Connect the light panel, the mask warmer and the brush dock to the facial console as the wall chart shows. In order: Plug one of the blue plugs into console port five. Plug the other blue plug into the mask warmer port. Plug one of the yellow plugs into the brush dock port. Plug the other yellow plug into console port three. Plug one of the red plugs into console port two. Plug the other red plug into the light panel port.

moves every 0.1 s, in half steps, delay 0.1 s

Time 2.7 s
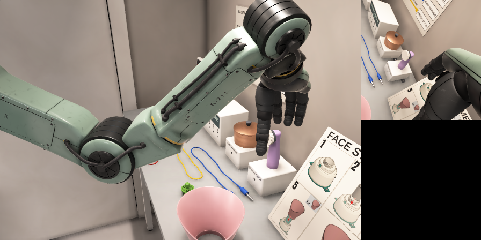C527 R541576383500600500553500585115t519487648i527625649m505626650r484626645e464572366

hold
B500500503
B500500510
B500500521
R499500504 B500500531
B500500540
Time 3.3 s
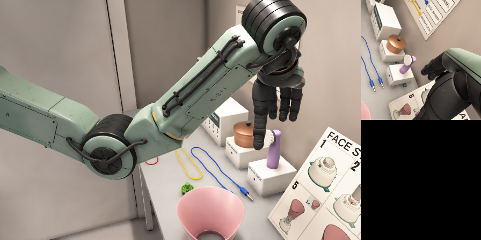C527 R540576393500600500548500588115t519487648i527625649m505626650r484626645e464572372

B500500548
B500500554
B500500558
R499498502 B500500560
B500500561
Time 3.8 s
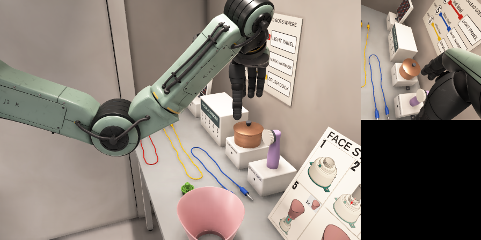C527 R530576430500600500529500596115t519487648i527625649m505626650r484626645e460572393

B500500561
B500500559
B500500555
R500500498 B500500549
B500500541
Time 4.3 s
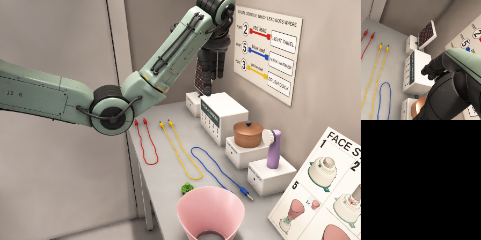C527 R514575463500600500509500600115t519487648i527625649m505626650r484626645e453572411

B500500533
R501500498 B500500523
B500500513
R503500495 B501500505
R501500498 B507500501
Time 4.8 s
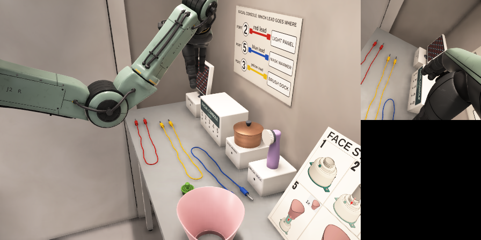C527 R504576476500600500499500600115t519487648i527625649m505626650r484626645e448572420

B515500501
B524500502
B532500504
B540500505
B546500505
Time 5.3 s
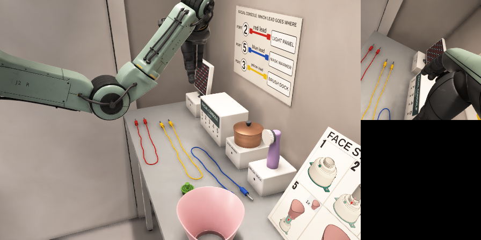C527 R502576492500600500498500600115t519487648i527625649m505626650r484626645e447572436

B551500506
B555500507
B558500508
B559501508
B560501508
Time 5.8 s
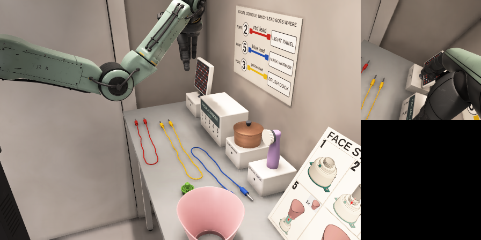C527 R498576528500600500495500600115t519487648i527625649m505626650r484626645e444572469

B559500506
B556500505
B552500507
R500498498 B547500506
B541500505
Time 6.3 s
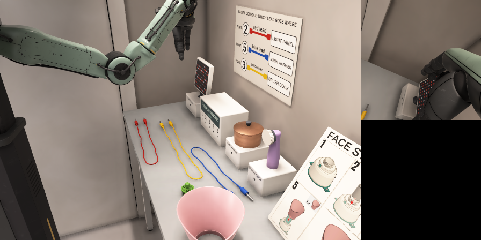C527 R494576558500600500493500600115t519487648i527625649m505626650r484626645e442572496

B534500505
B526500504
B517500502
B509500501
hold
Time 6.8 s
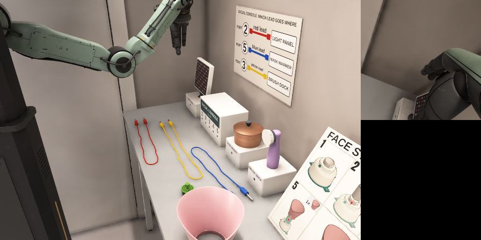C527 R491576576500600500492500600115t519487648i527625649m505626650r484626645e439572515

hold
hold
hold
hold
R500502500
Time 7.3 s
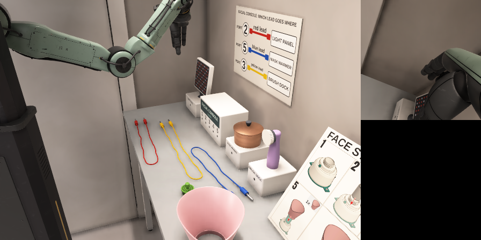C527 R491575575500600500492500600115t519487648i527625649m505626650r484626645e439572515

R500510498e500512500
R500526498e500528500
R500542500e500540500
R500548502e498544500
R499544502e498544500
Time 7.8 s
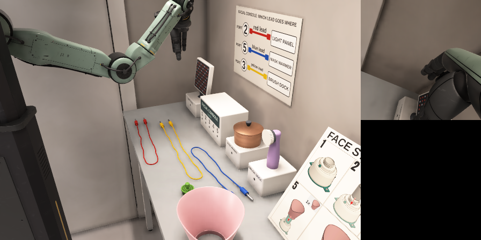C527 R492583575500600500492500600115t519487648i527625649m505626650r484626645e439578515

R498534500e502538501
R500518498e502522501
hold
hold
hold
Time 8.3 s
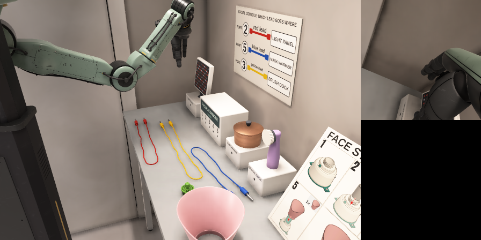C527 R492589575500600500492500600115t519487648i527625649m505626650r484626645e440585515

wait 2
Rm500498500
Ri497500500m500477498r500488501
Ri495500500m501448482r500451492
Ri493500499m502437455r502431465
Rm502456451r503443438
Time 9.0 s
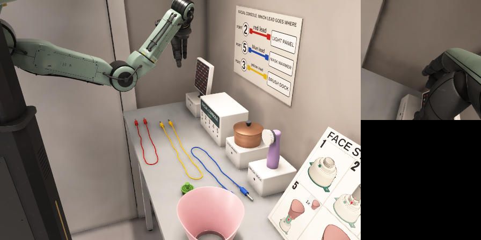C527 R492589575500600500492500600091t519487648i522623649m506570628r483573634e440585515

Rm502482466r504475447
Rm501496487
Rm500498492r500500492
Ri500501500m500500495
R505506485502512500500t500503501i500497500m500500496
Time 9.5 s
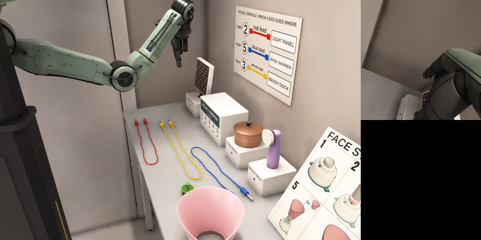C527 R492589575500600500492500600081t520487647i520621650m508552591r487549580e440585515

R511514460506532499500t500507501i500493500
R518524436508548500500t500510501i500491500
R522530419510560500500t500510500i500491500
R522534411512568499500t500510500i500490500
R524536408512570499500t500510500i500490498
